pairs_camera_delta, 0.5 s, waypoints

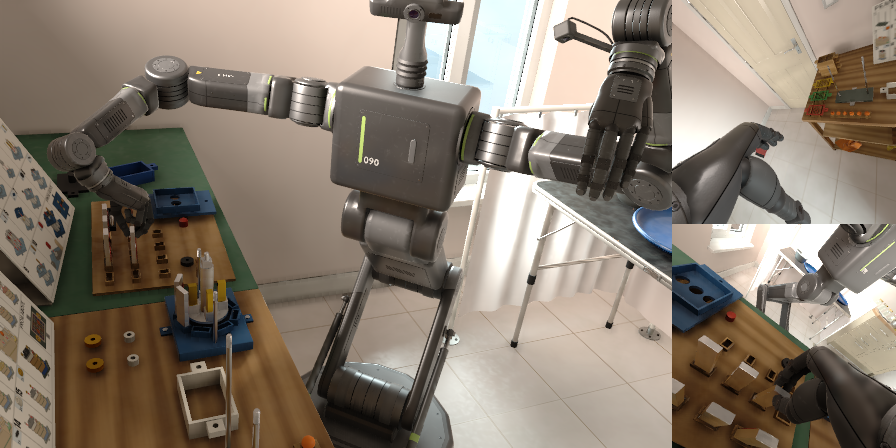R -444 14 1423, -8 88 47, 94 -8 32, 5, tips 16 37 124, 23 57 125, 7 56 125, -9 40 59, -21 40 54. L 357 -71 915, -8 88 47, 40 -40 82, 96, tips 15 12 123, 21 -106 124, 4 -106 125, -13 -107 122, -28 -104 102. Base. Camera 816, 8 -88 -47

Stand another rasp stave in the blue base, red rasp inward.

R: position x=+4 y=-16 z=-11 rotation rx=+0.0 ry=+0.9 rz=+0.4 grip=-5 thumb thumb_x=+1 thumb_y=+17 thumb_z=-6 index index_x=-1 index_y=-7 index_z=-2 middle middle_x=-1 middle_y=-9 middle_z=-4 ring ring_x=-1 ring_y=+1 ring_z=-2 little little_x=+0 little_y=+2 little_z=-3 | L: position x=+0 y=+0 z=+0 | base forward=+0 left=+0 turn_left=+0.0
